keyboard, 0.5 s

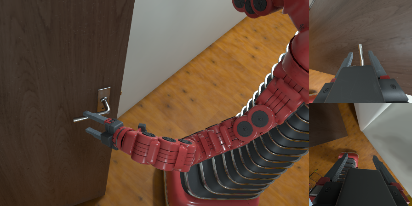R -3 948 1003, 0 100 0, -4 0 100, 80. L -44 973 570, -71 45 55, -19 -86 46, 50. Camera 2009, 14 82 56, 99 -17 0

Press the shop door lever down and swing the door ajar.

L> d21 r22 s33
